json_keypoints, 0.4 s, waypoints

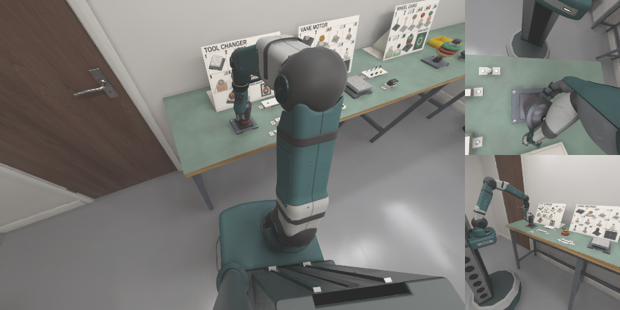R 565 52 965, 53 -28 -80, -71 37 -60, 76, tips 14 -2 124, 24 88 125, 7 90 125. Base. Camera 8 166 1483, 52 -5 -85, -10 -99 0
{"arm": {"points": [501.8, 86.4, 1061.1, 599.0, 34.3, 993.7, 530.7, 70.4, 936.1], "thumb": [13.6, -2.4, 124.4], "index": [24.4, 88.5, 125.1], "middle": [6.9, 89.5, 125.1]}, "base": [0.0, 0.0, 0.000]}

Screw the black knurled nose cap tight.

{"arm": {"points": [556.4, 124.7, 1059.8, 573.1, 21.7, 988.2, 562.7, 85.3, 939.7], "thumb": [16.5, 7.5, 125.4], "index": [23.8, 83.8, 125.2], "middle": [5.8, 82.5, 124.0]}}
